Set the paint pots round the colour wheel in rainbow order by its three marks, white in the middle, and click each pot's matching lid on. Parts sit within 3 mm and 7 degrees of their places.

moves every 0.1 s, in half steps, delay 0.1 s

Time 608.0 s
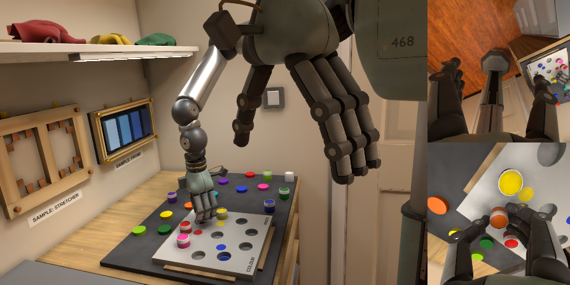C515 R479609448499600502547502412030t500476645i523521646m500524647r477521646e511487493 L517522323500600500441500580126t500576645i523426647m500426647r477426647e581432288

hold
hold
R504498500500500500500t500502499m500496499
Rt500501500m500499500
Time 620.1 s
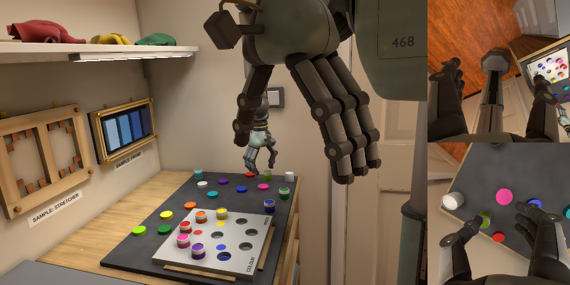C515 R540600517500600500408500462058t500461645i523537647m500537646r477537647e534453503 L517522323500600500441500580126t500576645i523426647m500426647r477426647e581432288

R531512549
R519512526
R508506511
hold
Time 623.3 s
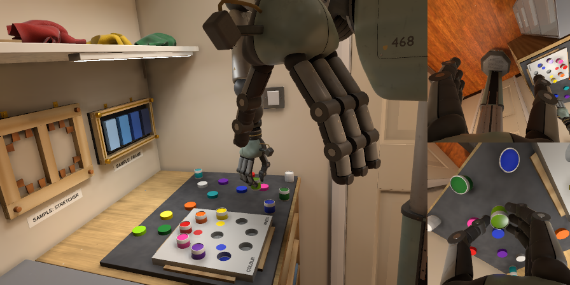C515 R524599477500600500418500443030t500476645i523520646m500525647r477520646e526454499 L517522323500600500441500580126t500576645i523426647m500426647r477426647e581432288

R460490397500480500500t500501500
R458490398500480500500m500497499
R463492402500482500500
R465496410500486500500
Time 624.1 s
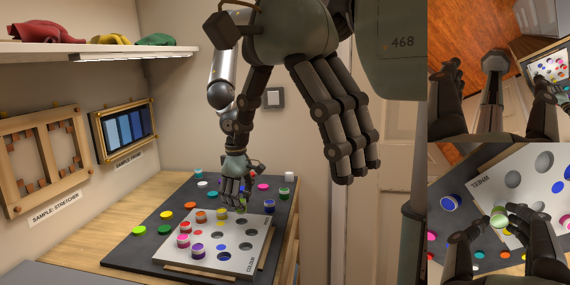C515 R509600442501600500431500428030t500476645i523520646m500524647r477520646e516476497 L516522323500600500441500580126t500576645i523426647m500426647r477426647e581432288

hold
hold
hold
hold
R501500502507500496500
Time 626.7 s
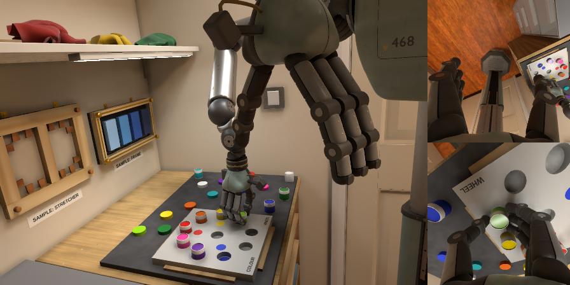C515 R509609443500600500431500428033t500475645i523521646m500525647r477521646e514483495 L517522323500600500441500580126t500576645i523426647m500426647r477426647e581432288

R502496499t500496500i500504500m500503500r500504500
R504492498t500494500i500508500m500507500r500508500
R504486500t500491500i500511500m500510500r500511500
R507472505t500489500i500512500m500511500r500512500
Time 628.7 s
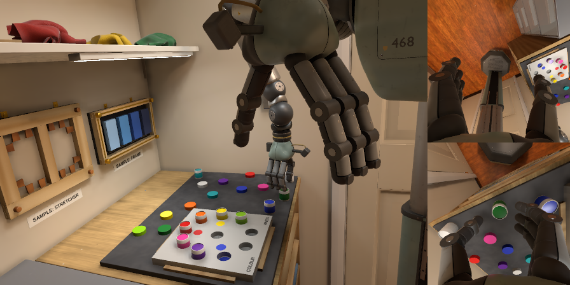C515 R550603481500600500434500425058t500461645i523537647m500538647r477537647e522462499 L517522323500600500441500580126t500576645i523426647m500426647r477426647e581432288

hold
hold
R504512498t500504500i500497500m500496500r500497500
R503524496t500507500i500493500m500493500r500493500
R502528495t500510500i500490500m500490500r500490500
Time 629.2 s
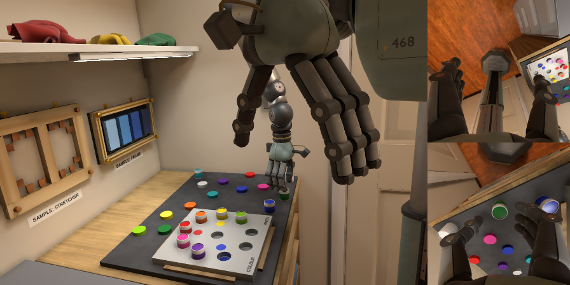C515 R550605480500600500434500425055t500462645i523536647m500536647r477536647e521465499 L517522323500600500441500580126t500576645i523426647m500426647r477426647e581432288

R503524496t500512500i500488500m500489500r500488500
R504518498t500502499i500499500m500499500r500499500
R504510498t500507498i500497499m500497499r500497499
R503504501t500503500i500498500m500497500r500498500
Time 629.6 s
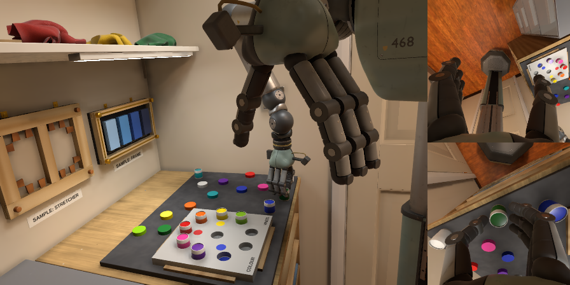C515 R550610480500600500434500425038t500471645i523527647m500528647r477527647e521470499 L517522323500600500441500580126t500576645i523426647m500426647r477426647e581432288

R503502501t500505500i500495500m500495500r500495500
Rm500496500
Rt500503500i500499500m500498500r500499500
Rt500508498i500497499m500496499r500497499
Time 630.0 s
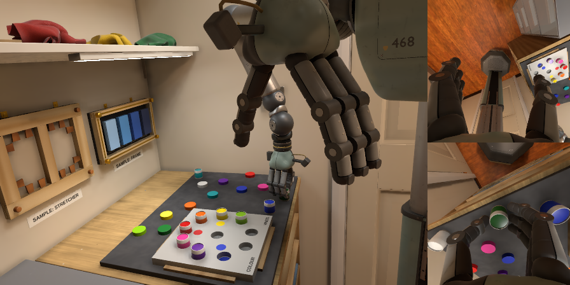C515 R550611480500600500434500425031t500475645i523523646m500524647r477523646e520471499 L517522323500600500441500580126t500576645i523426647m500426647r477426647e581432288

Rt500512496i500496498m500494498r500496498
R502494499t500510497i500496499r500496499
R502486499i500497500m500491498r500497500
R499472494t500505499
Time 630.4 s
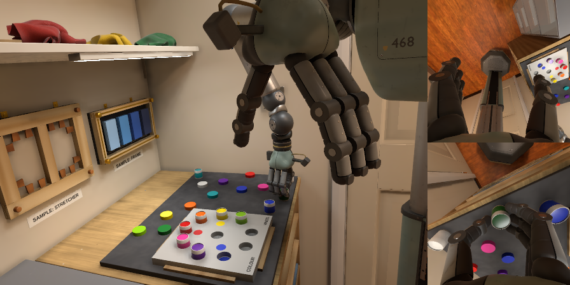C515 R550610480500600500434500425029t500479644i523519645m500526647r477519645e521469499 L517522323500600500441500580126t500576645i523426647m500426647r477426647e581432288

R494460485m500492498
R480452463t500503499
R466452441t500502500i500501501m500493499r500501501
R455464426500498500500t500501500i500502501m500494499r500502501
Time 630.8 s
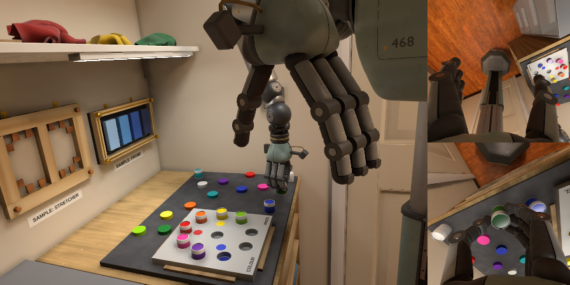C515 R545600472500600500434500425030t500478644i523519646m500526647r477519646e522459498 L517522323500600500441500580126t500576645i523426647m500426647r477426647e581432288

R449476419t500501500i500502500r500502500
R448482417499498498500t500501500i500502500m500495499r500502500
R447486415500496500500t500501500m500496499
R448488417i500502500r500502500
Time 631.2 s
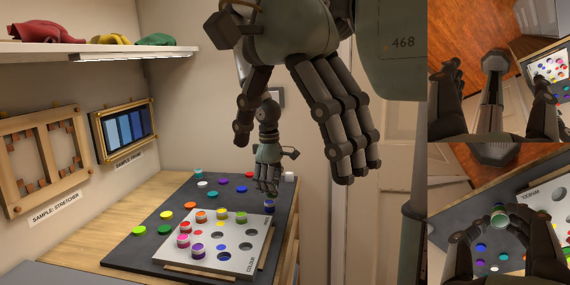C515 R533596453500600500435500424030t500477645i523521646m500525647r477521646e521462498 L517522323500600500440500580126t500576645i523426647m500426647r477426647e581432288

R446490418500498500500t500501499
R446490418502498499500
R449494419502496499500m500495499
R455508429t500504499i500498500m500494499r500498500
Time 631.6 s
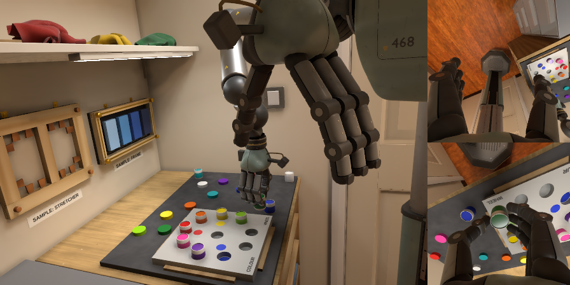C515 R520595435500600500437500422031t500476645i523522646m500525647r477522646e515479496 L517522323500600500441500580126t500576645i523426647m500426647r477426647e581432288

R465522444t500507498i500497499m500493498r500497499
R482526467t500508498
R495522487t500507499
R504512498t500505499m500494499
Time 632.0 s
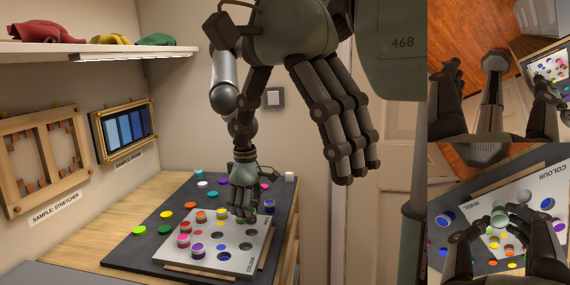C515 R514600427501600500437500422029t500478645i523520645m500525647r477520645e511492492 L516522323500600500441500580126t500576645i523426647m500426647r477426647e581432288

Rt500503499i500500501m500494499r500500501
Rt500502499i500501501r500501501
R503498501501500502500m500495499
Rt500501500i500501500r500501500
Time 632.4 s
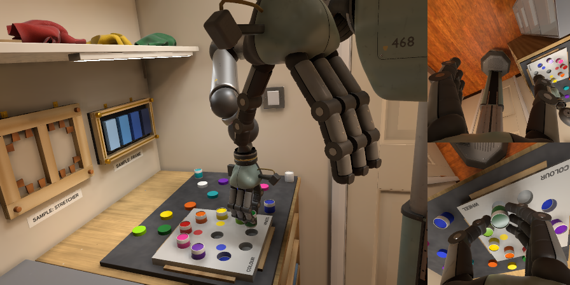C515 R515600427500600500437500422030t500477645i523520646m500525647r477520646e511492492 L517522323500600500441500580126t500576645i523426647m500426647r477426647e581432288

Rt500501500i500501500r500501500
R504500500498500501500m500496499
R504500500492500507500i500501500r500501500
R505504502486500512500
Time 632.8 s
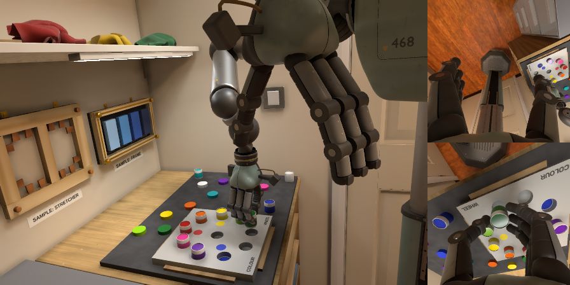C515 R515601427498600498437497422031t500476645i523521646m500525647r477521646e512490493 L517522323500600500441500580126t500576645i523426647m500426647r477426647e581432288

R504514503484500513500
R505522502484500513500m500496499
R505522502484500513500m500495499
R505516504486500512500
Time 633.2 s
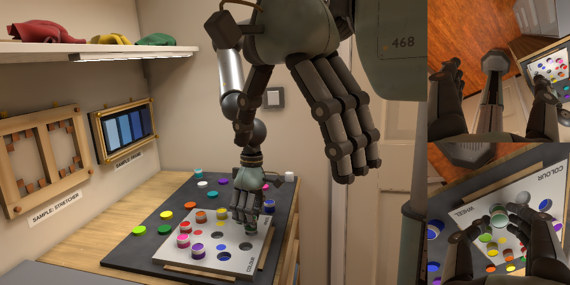C515 R515605427489598487438482423030t500476645i523522646m500525647r477522646e514484495 L517522323500600500441500580126t500576645i523426647m500426647r477426647e581432288

R505508509494500506500
R507506508503500496500
R504506498512500489500
R498508492519500485500
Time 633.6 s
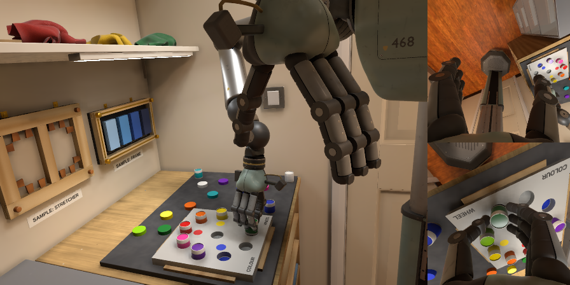C515 R516607428490599488438485423030t500476645i523522646m500525647r477522646e514486495 L517522323500600500441500580126t500576645i523426647m500426647r477426647e581432288

R494512494519500485500
R495512496517500486500
R500506496511500492500
hold
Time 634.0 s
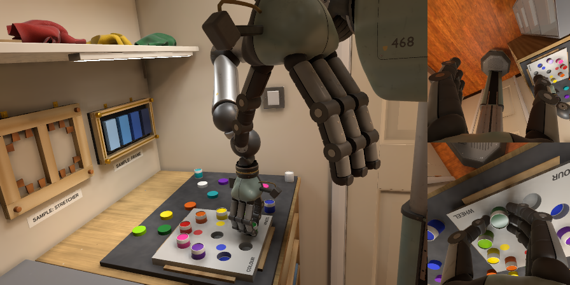C515 R514610427500600500437500422030t500476645i523522646m500524647r477522646e512497491 L516522323500600500441500580126t500576645i523426647m500426647r477426647e581432288

hold
R503500501t500503499m500496499
Rt500502499m500497499
Rt500501500m500499500
R503498501t500499500m500500501
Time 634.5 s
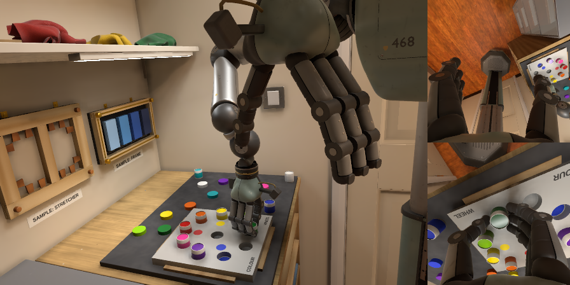C515 R515610427500600500437500422031t500476645i523522646m500525647r477522646e511497491 L517522323500600500441500580126t500576645i523426647m500426647r477426647e581432288

Ri500501500m500501500r500501500
Rt500498500i500502500r500502500
Rm500501499
R504496498t500496500i500504500m500503500r500504500
R504492498t500493500i500507500m500506500r500507500
R503486501t500490500i500510500m500509500r500510500
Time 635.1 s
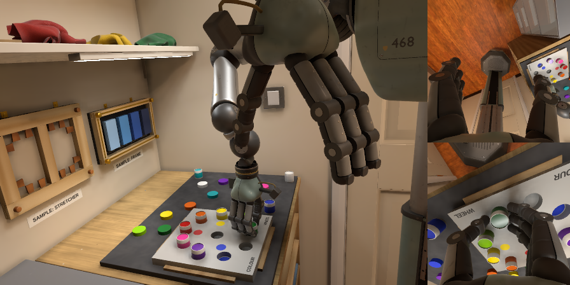C515 R515609427500600500437500422036t500473645i523525646m500527647r477525646e511497491 L517522323500600500441500580126t500576645i523426647m500426647r477426647e581432288

R505472504t500489500i500512500m500510500r500512500
R509458513i500508500r500508500
R524454539500502500500
R539458563500506500500m500501499
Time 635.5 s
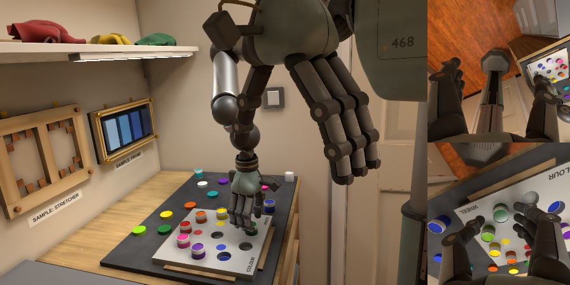C515 R516603429500600500437500422056t500463645i523536646m500537647r477536646e513488494 L517522323500600500441500580126t500576645i523426647m500426647r477426647e581432288

R549472578500512500500
R552488588500514500500e530402518
R552498588499514498500e529416512
R550500589497516499500e527430504
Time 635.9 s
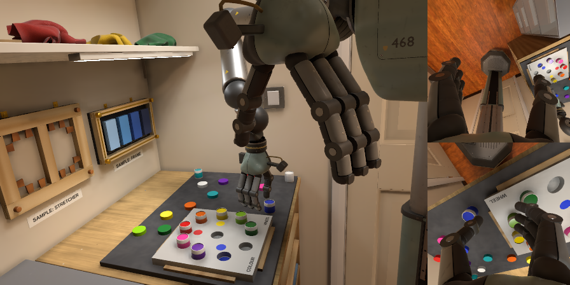C515 R526598448500600500431500428058t500461645i523537646m500537646r477537646e519466498 L517522323500600500441500580126t500576645i523426647m500426647r477426647e581432288

R550502589500516500500
R550502589501516502500
R551502590498516501500
R551502590498516501500
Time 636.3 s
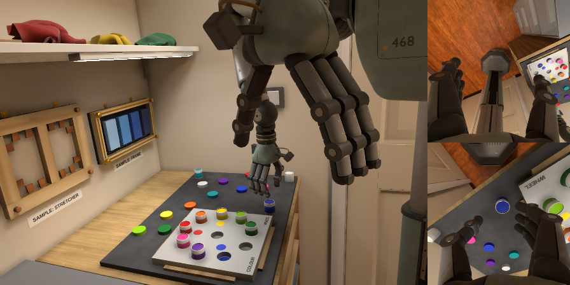C515 R537599468500600501422501437058t500461645i523537646m500537646r477537646e522456497 L517522323500600500441500580126t500576645i523426647m500426647r477426647e581432288

R551504590500516500500
R550504589500516500500
R553504589500516500500
R554502591501516502500
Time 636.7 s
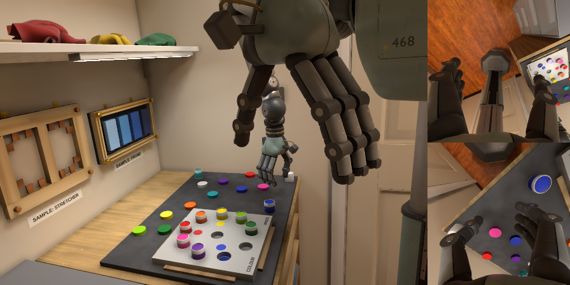C515 R548600488501600500415501447058t500461645i523537646m500537646r477537646e523456498 L517522323500600500441500580126t500576645i523426647m500426647r477426647e581432288

R550502589501514502500
R552504588500514500500
R546508577500512500500
R539510568500510500500
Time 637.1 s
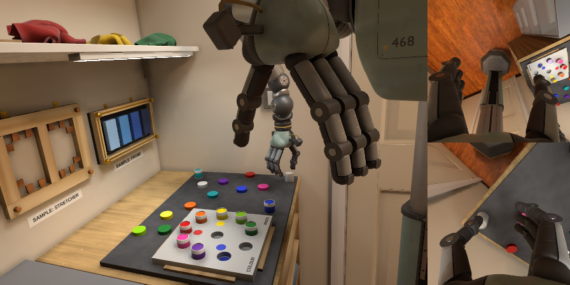C515 R559601508500600500410500456058t500461645i523537646m500537646r477537646e522465500 L517522323500600500441500580126t500576645i523426647m500426647r477426647e581432288

R527510545e492546502
R517510523
R509508509
hold
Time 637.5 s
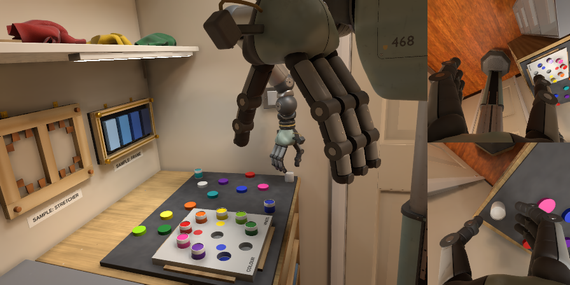C515 R564603516501600499409500459058t500461645i523537646m500537646r477537646e521472500 L517522323500600500441500580126t500576645i523426647m500426647r477426647e581432288

hold
hold
R503512501t500504499i500497500m500497500r500497500
R503524501t500507499i500493500m500493500r500493500
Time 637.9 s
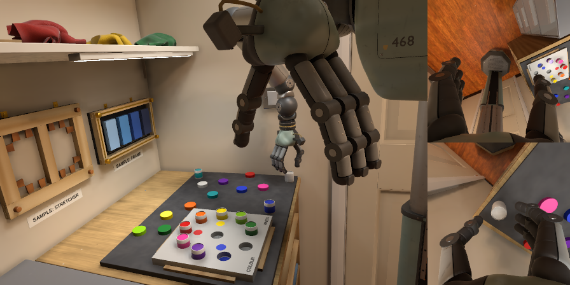C515 R564604516500600500409500459058t500461645i523537646m500537646r477537646e521473500 L517522323500600500441500580126t500576645i523426647m500426647r477426647e581432288

R502528499t500510500i500490501m500490501r500490501
R502526499t500512500i500489500m500489500r500489500
R502518499t500502500i500499500m500500501r500499500
R502510499t500505499i500497499m500498499r500497499
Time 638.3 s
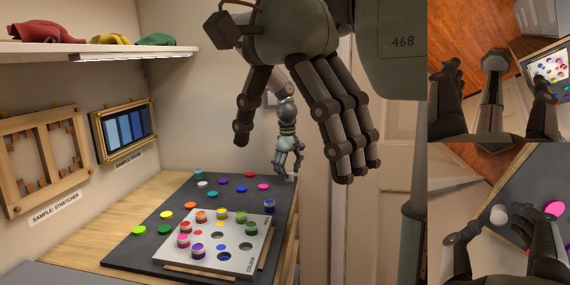C515 R564610516500600500409500459038t500471645i523527647m500527646r477527647e521478500 L517522323500600500441500580126t500576645i523426647m500426647r477426647e581432288

R502506499t500501500i500498500m500499500r500498500
Rt500504500i500495500m500495500r500495500
R504500500t500504500i500496500r500496500
Ri500497500m500495500r500497500
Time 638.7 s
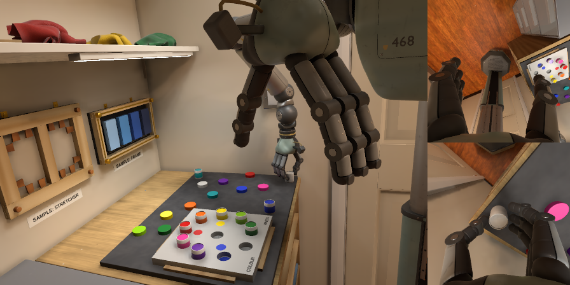C515 R564611516500600500409500459034t500474645i523524646m500526647r477524646e521479501 L517522323500600500441500580126t500576645i523426647m500426647r477426647e581432288

Rt500503500m500498500
Rt500508498i500497499m500496499r500497499
R502494499t500511496i500495498m500494498r500495498
R502486499t500509497i500496499r500496499
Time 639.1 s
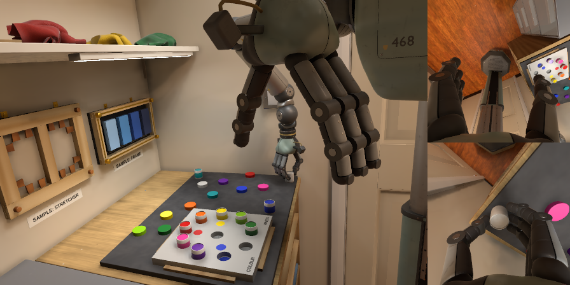C515 R564611516500600500409500459029t500478644i523520646m500525647r477520646e521479501 L517522323500600500441500580126t500576645i523426647m500426647r477426647e581432288

R499472494t500507498i500497500m500492498r500497500
R491460484t500504499
R473454462501498502500m500492498
R453458439501496502500t500503500m500493499
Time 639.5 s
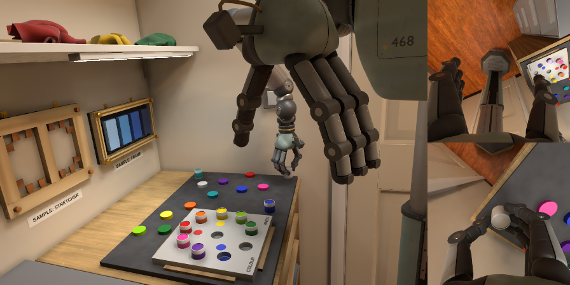C515 R560603512500600500409500459029t500479644i523517645m500526647r477517645e521469499 L517522323500600500441500580126t500576645i523426647m500426647r477426647e581432288

R442470427500494500500t500502500i500501500r500501500
R435482419499492498500t500501500m500494499
R437490418499490498500t500501500i500502501m500495499r500502501
R438494420498490501500t500501500i500502501r500502501
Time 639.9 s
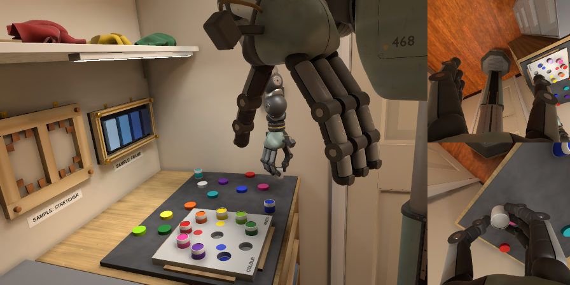C515 R547599495501600500412501453030t500477644i523518646m500526647r477518646e521455496 L517522323500600500440500580126t500576645i523426647m500426647r477426647e581432288

R435496419498492501500t500501500m500496499
R437496418500492500500t500501500
R436494416500490500500t500501500i500501500r500501500
R438494420500490500500t500500499m500497499
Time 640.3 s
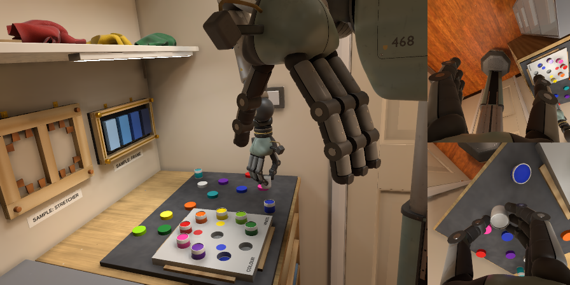C515 R532598477500600500415500447031t500476645i523520646m500525647r477520646e521452495 L517522323500600500441500580126t500576645i523426647m500426647r477426647e581432288

R438496420500492500500t500500499i500501500r500501500
R436496421500492500500
R435496419500490500500t500503500m500496499
R439496422500490500500t500506499i500498499m500495499r500498499
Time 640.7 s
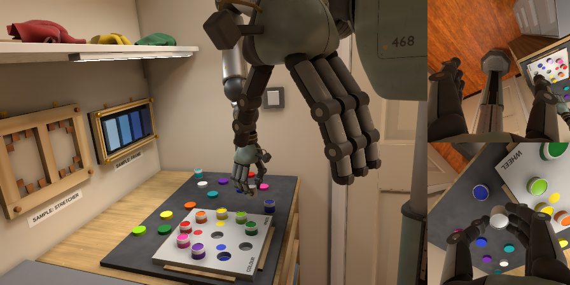C515 R517598459500600500419500441031t500475645i523520646m500525647r477520646e519458495 L517522323500600500441500580126t500576645i523426647m500426647r477426647e581432288

R438494420500492500500t500507499
R437494418501492502500
R438496420501492502500t500504499
R436498421500490500500t500502499m500495499
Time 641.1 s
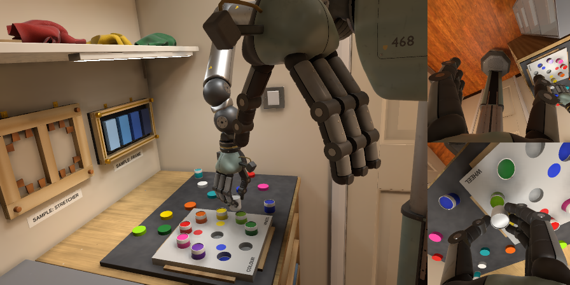C515 R502597441500600500423500437030t500478645i523519646m500525647r477519646e515474495 L517522323500600500441500580126t500576645i523426647m500426647r477426647e581432288

R443502429500492500500t500501500i500501501m500496499r500501501
R456508440503496501500
R474514460t500501500
R488516482500498500500t500501500i500501500r500501500
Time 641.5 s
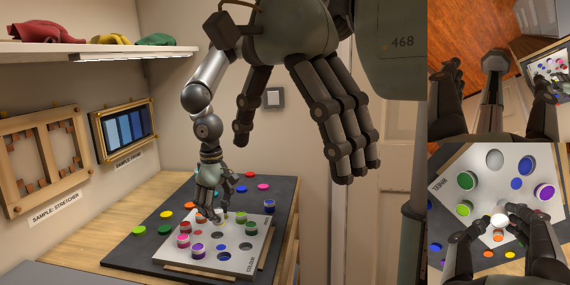C515 R491599428500600500425500434031t500477645i523520646m500525647r477520646e511494491 L516522323500600500441500580126t500576645i523426647m500426647r477426647e581432288

R499510494
Rt500501500
R505498502501500502500m500497499
R503498501
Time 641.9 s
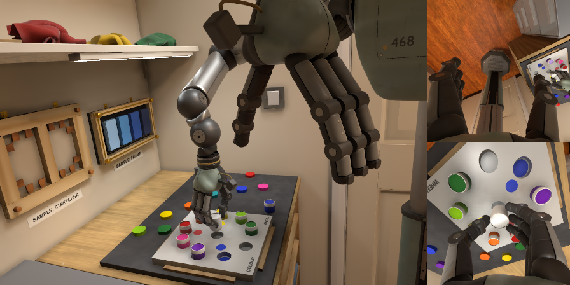C515 R491600427500600500426500433031t500476645i523520646m500525647r477520646e510496490 L517522323500600500441500580126t500576645i523426647m500426647r477426647e581432288

Rt500501499
Rm500498500
R503500501498500501500
R505514502490500510500t500502499m500497499
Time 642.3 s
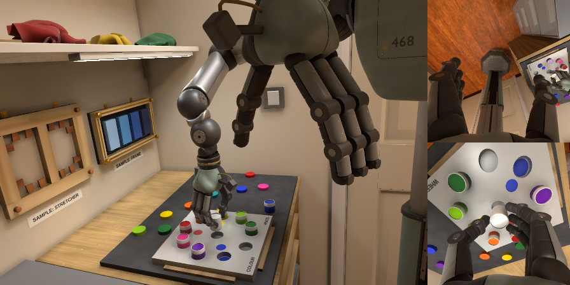C515 R491601427500600500426500433031t500476645i523520646m500525647r477520646e510495490 L517522323500600500440500580126t500576645i523426647m500426647r477426647e581432288

R508526502480500518500t500504499i500499500m500495499r500499500
R509522504480500518500
R507514505487500514500t500505499i500498500r500498500
R507508505496500505500t500504499r500499500
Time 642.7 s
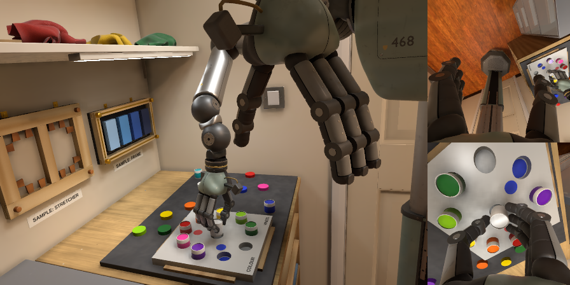C515 R492606428488599488427483434030t500476645i523520646m500525647r477520646e513487494 L517522323500600500441500580126t500576645i523426647m500426647r477426647e581432288

R506504503504500498500m500496499
R502506499509500491500t500502500i500501500
R495508496513500486500t500501500m500497499r500501500
R494512494516500487500
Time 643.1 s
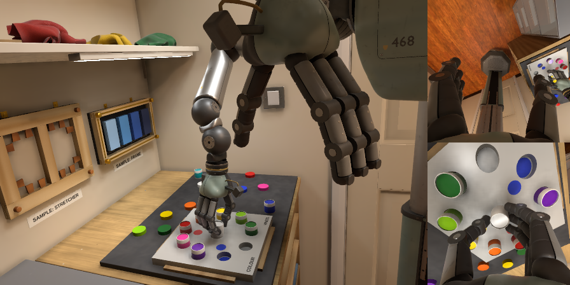C515 R491608428494600494426492433030t500476645i523519646m500525647r477519646e512493492 L517522323500600500440500580126t500576645i523426647m500426647r477426647e581432288

R497512495514500488500i500501500
R501506497t500501500r500501500
hold
hold
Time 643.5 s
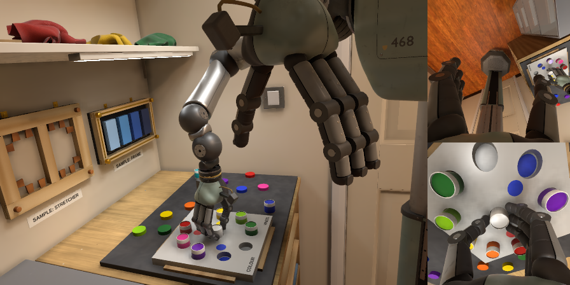C515 R491610427500600499426500433031t500476645i523520646m500525647r477520646e511501489 L517522323500600500441500580126t500576645i523426647m500426647r477426647e581432288

hold
hold
R502498499t500501500m500499500
Rt500501500m500500501
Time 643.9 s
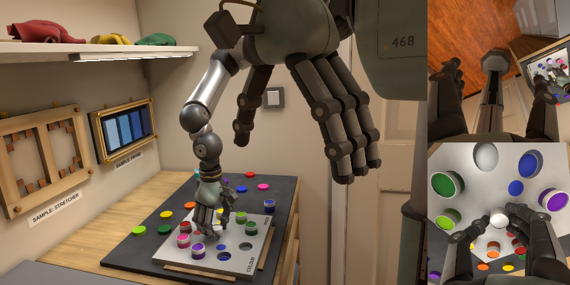C515 R491610427500600500426500433031t500476645i523520646m500525647r477520646e511501489 L517522323500600500441500580126t500576645i523426647m500426647r477426647e581432288

Rt500499500i500501500m500501500
Rr500501500
R502496499t500498500i500502500m500501499r500502500
Rt500498500i500502500m500502500r500503500
R503492501t500495500i500506500m500505500r500506500
R504486503t500492500i500510500m500508500r500509500
